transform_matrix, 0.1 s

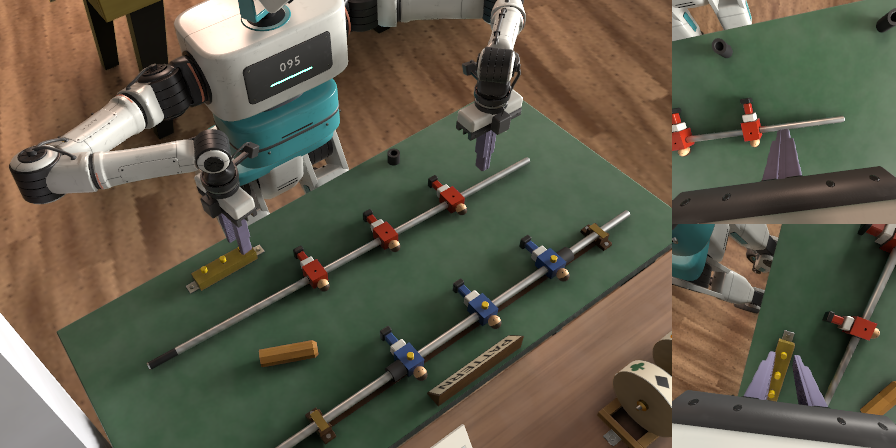R 310 -250 63, 1 0 -100, 99 17 1, 33. L 452 273 86, 0 0 -100, 2 100 0, 0. Base. Camera 1186 -495 1172, -56 30 -77, 55 84 -7
right matrix: -0.168 0.986 0.006 0.310 0.986 0.168 0.000 -0.250 -0.001 0.006 -1.000 0.063; gripper: 0.033
left matrix: -1.000 0.016 0.005 0.452 0.016 1.000 -0.001 0.273 -0.005 -0.001 -1.000 0.086; gripper: 0.000
base: 0.000 0.000 0.000

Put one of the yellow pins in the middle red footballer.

right matrix: -0.168 0.986 0.005 0.310 0.986 0.168 0.001 -0.250 0.000 0.005 -1.000 0.049
left matrix: -1.000 0.015 0.005 0.452 0.015 1.000 -0.002 0.273 -0.005 -0.002 -1.000 0.086
